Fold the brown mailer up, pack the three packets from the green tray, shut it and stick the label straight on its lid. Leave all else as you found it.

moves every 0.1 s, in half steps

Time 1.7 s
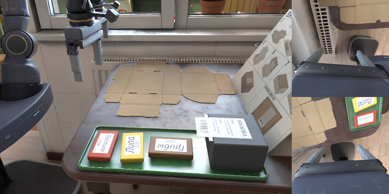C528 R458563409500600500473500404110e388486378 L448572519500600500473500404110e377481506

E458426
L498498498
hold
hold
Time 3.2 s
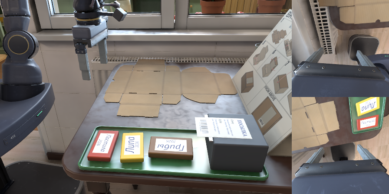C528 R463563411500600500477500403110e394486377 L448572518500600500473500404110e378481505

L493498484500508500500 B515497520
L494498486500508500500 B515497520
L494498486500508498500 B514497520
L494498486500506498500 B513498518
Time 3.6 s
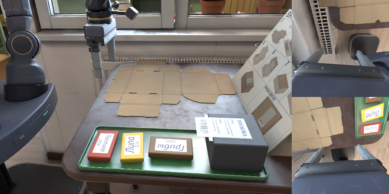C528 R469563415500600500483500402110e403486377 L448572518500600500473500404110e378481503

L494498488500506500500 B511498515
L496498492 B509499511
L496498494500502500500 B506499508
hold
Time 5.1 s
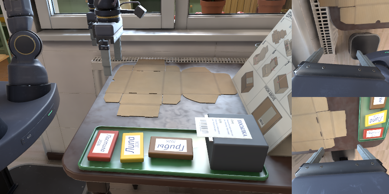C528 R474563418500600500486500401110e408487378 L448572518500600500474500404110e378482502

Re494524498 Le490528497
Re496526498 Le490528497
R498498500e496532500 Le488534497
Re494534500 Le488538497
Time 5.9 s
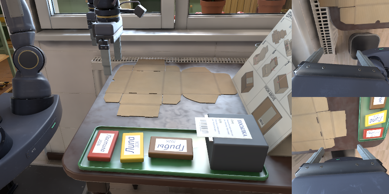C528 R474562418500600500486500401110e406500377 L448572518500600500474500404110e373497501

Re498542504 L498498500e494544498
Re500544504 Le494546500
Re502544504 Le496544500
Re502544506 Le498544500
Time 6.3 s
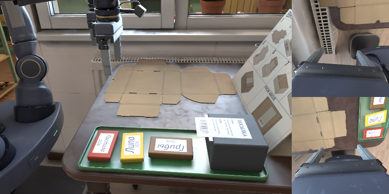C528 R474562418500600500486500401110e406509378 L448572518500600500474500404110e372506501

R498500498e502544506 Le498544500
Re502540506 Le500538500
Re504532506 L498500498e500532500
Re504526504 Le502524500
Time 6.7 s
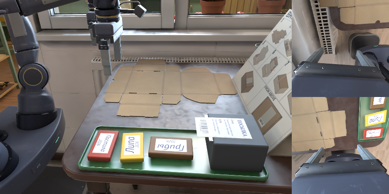C528 R474562418500600500486500401110e407517379 L448572518500600500474500404110e371514501

Re504520504 Le502520502
R498502500
R498502500
hold
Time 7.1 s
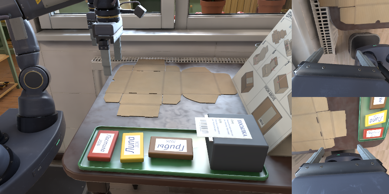C528 R474563418500600500486500401110e407520380 L448572518500600500474500404110e371516501

R498500498
hold
hold
L526510467496496494483
L554518435491494487465
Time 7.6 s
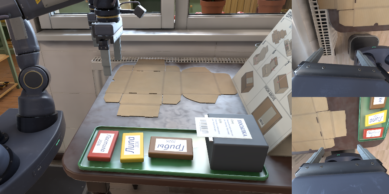C528 R473563418500600500486500401110e407520380 L451573514503600498475499403110e372516501

L571524416487492485500
L569524418487492485460
L569524418489492485460
L571524416487492483460
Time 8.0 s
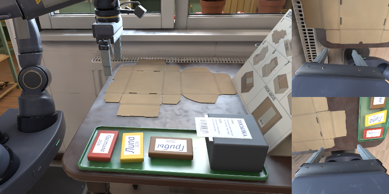C528 R474563418500600500486500401110e407520380 L466578498513599490480493402072e379516504

L571524418487492483462
L571524420487492483460
L571522418487492483474
L571522418487492483473
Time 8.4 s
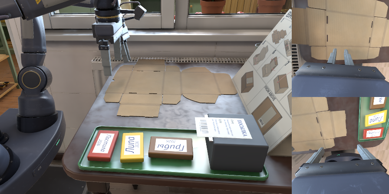C528 R474563418500600500486500401110e407520380 L481584481524595482485486402017e389517506

L571524416487492483500
L567528422489492485490
L554544437491494487500
L534558458493496490500
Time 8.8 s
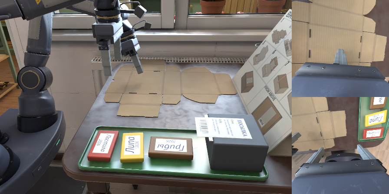C528 R474563418500600500486500401110e407520380 L493591467533592477488480403000e401519507

L515552481
L504536492
L500522500
L498518500
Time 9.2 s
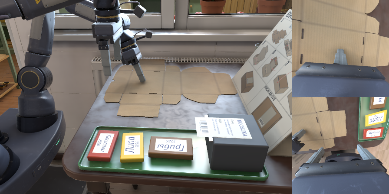C528 R473563418500600500486500401110e407520380 L494598466535590476488479403000e404519507

L498518500
hold
hold
hold
R532504502512502495487 L496512500
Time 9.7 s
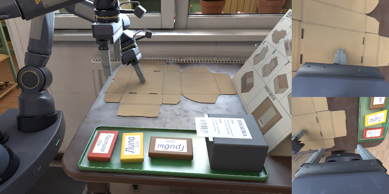C528 R473563418500600500486500401110e407520380 L494598466536590476488479403000e404519507

R564512504527504487474 L490508497
R582516503535506486500 L478508495
R580514503535506484464 L465508490
R578514504535506484500 L449508485
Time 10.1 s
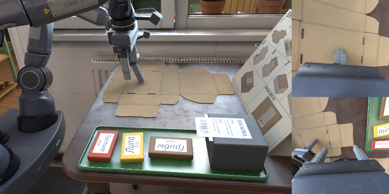C528 R488566418509598520484521404078e412523376 L492598465536590476488479403000e402519507

R578514504535504484480 L437508480
R582514505535506484500 L425508478
R580514505535506484487 L423508478
R580516505535506484500 L423508478
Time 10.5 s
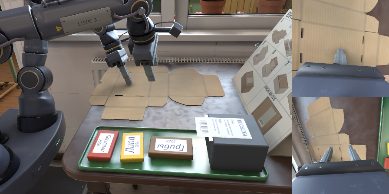C528 R505569420519589542483545412045e419527371 L479598461536590476488479403000e391517506

R582514503535506484487 L429508478
R580514505533506484500 L441508483
R580514505535506484487 L451506487502500504510
R582514505535506484500 L452492497506500502500
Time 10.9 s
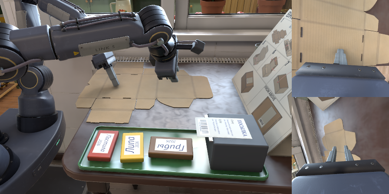C528 R521573420530574560486566426019e428535367 L468597458536590477488480403000e382517506

R582514505535506484489 L446478505510500503527
R580516507535504484500 L431476514516500501500
R576518504533504484495 L417486519520500499540e414518495
R564536504527504487500 L409496521524500497500
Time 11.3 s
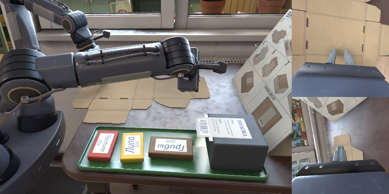C528 R538576421539554574492582444000e438547363 L455594460536592486488489401033e368519506

R542548506521504491500 L413498521522500497500
R520536505 L445498513514500499500
R506514502 L478498507
L496500502
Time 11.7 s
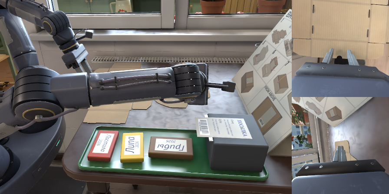C528 R544583422542546578494588452000e442555362 L444594463538592496488500401044e356522506

R498500500
hold
hold
R496498500 L498498498
L496496498
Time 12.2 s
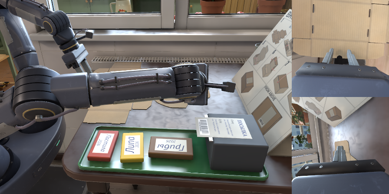C528 R544583422542546578494587452000e442554362 L443594463537593496488500401044e356522506

hold
L498498500
hold
hold
L498512500500498500500
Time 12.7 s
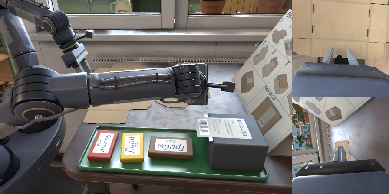C528 R544583422542546578494587452000e442554362 L443594463537593496488500401044e356523506

L498526498500496500500
R498498500 L500528498500496500500
R498500502 L502520498
R500510508 L500516500
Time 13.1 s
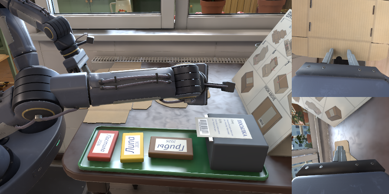C528 R544584422542546578494587452000e442554362 L444599463537593496491500400044e359521505

R503522516500498498500 L500516500
R505528520500496500500 L502516500
R505526520500496500500 L502516500
R504516530 L500510500
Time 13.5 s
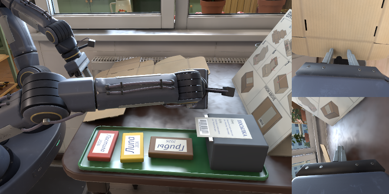C528 R545589426540546579495587452000e444558364 L444602463537593496491500400044e360521505

R504504540
R503498546
R502498542
R501498526 L498494500
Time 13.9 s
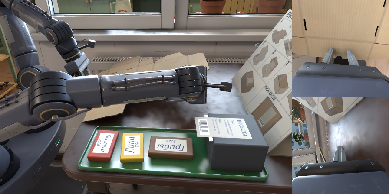C528 R546589435540546579495587452000e446559369 L444602463537593496491500400044e361521505

L498486500
L500472500
L504462502500500498504
L525462515500500492500
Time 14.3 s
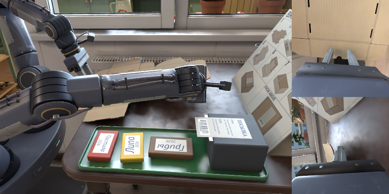C528 R546590436540546579495587452000e446560370 L445596463538592496490500400044e359522505

L552470531499500486507
L572478540499500480500
L576480544499500478511
R498498500 L576480544497500476500
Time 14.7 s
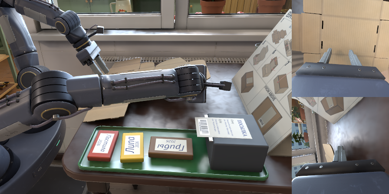C528 R546589436540546579495587452000e446560370 L459592471550586495490500400056e360521504

L574482544497498474500
L548502531498498472500
L523522515498500470500
R496498500 L504528502499500476500
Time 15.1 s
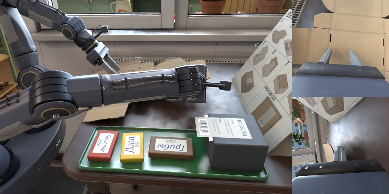C528 R546590436540546579495587452000e446559370 L468594477566575494491500400056e361520503

R492498500 L498526498499500484500
L496524498499500488500
L496526500499500490500
L496520500
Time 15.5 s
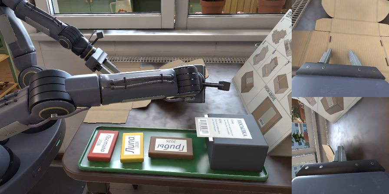C528 R545589436540546579495587452000e446559369 L469597476573568493491500400056e360519499

hold
hold
hold
R488456503498500500500
R474414507496500500500
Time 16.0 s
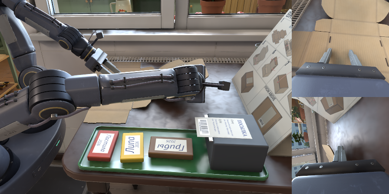C528 R544588436540546579495587451000e445558369 L469597476573568493491500400056e360519498

R458390508490502497500
R450402505484504497500
R450420505482500493500
R454436507485492489500
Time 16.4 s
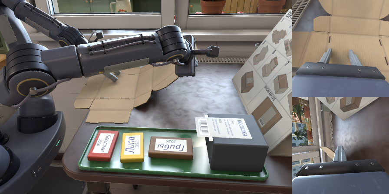C528 R536568437543552574497583444000e436543371 L469597476573568493491500400056e360519498

R466460504487482485500
R474474505487474483500
R478482503487470481500
R478482503489468479500
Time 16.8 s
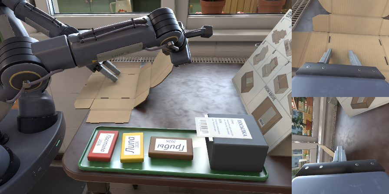C528 R530561437537554575516576437000e434541371 L469597476573568493491500400056e360519498

R474478503489470479500
R466474502487472477500
R452464505485478475500
R440456505484480471500
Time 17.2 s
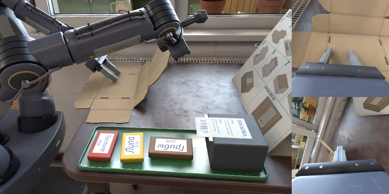C528 R523556438531556577540566436000e432539370 L469597476573568493491500400056e360519498

R432456506482482471500
R428460506482482469500
R423464508482482471500
R423470508482482471500
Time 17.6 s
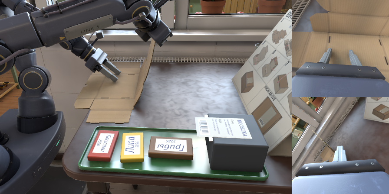C528 R509548439534559574560547435000e419529365 L469597476573568493491500400056e360519498

R423476508483482473500
R419480507482480471500
R417488507481480473500
R417494507481480473500
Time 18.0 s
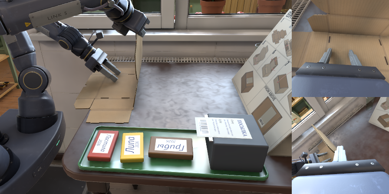C528 R493545440536561571576524440000e405522360 L469597476573568493491500400056e360519498

R419500507481482473500
R419506507481482473500
R419512507480480473500
R422518506479480475500
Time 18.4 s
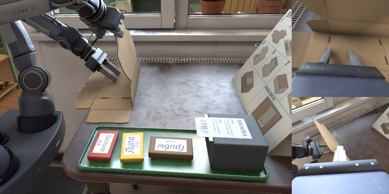C528 R477546441539563567586501449000e391518356 L469597476573568493491500400056e360519498

R424522506479480475500
R426526506479480475500
R428532506479480475500
R434536506479480475500
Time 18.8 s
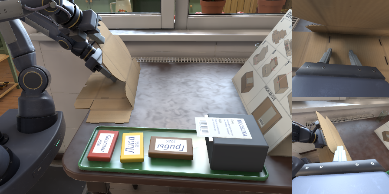C528 R461551443542565564590478463000e379517353 L469597476573568493491500400056e360519498

R438540504479480475500
R442540505479480477500
R464526502487488485500
R486510501494494496500
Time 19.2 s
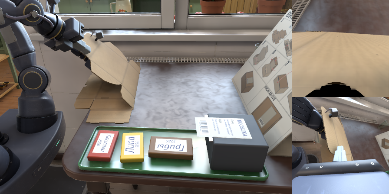C528 R450558443545566561589460478000e371517351 L468597476573568493491500400056e360519498

hold
hold
hold
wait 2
R500502500
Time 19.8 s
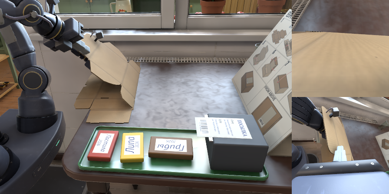C528 R450558443544566561589460479000e371517351 L469597476573568493491500400056e360519498

hold
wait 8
R502500500
R504502500
hold
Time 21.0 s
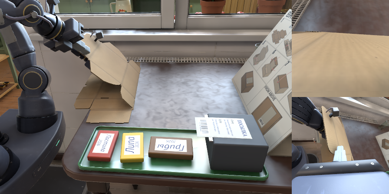C528 R450559443544566561589460479000e372517351 L468597476573568493491500400056e360519498

hold
R500500502
R504496498
R529482480494492496500
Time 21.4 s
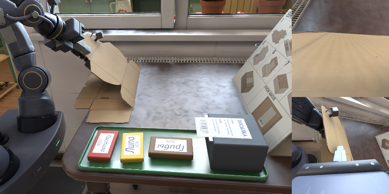C528 R451558443544566561589460479000e372517351 L468597476573568493491500400056e360519498

R556470459488486491510
R565468452484482491506
R550478461486484491519 L496516502502500508500
R505512484490492495500 L498518504503500520500
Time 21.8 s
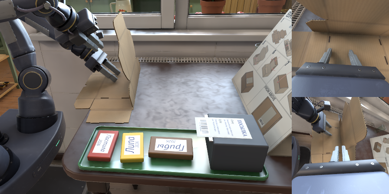C528 R462553434541569559588453494010e377517351 L468597476572569493490500400056e360519498

R459548512494498500525 L498518504504500534500
R432566526496502502500 L498520502504500542500
R430568528496502502522 L498520502504500542500
R430568526496502502500 L498520502504500542500
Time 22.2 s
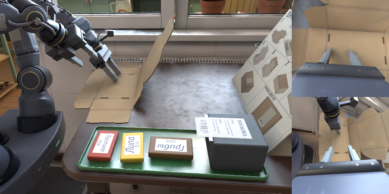C528 R449567439541572556589454494051e372517350 L469597476552585495490500400056e369518504

R434570528496502502512 L498520502504500540500
R454576535 L500520502504500540500
R473584545498500500509 L500520500504500540500
R485590549 L500520500504500542500
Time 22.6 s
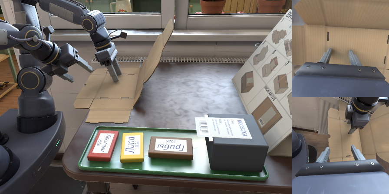C528 R441583447541573555589454495070e374517352 L469598476527596497490500400056e382517506

R489584545 L500520500504500540500
R500568528 L500520500504500538500
R511554511 L500520500504500538500
R520544499 L500518500504500538500
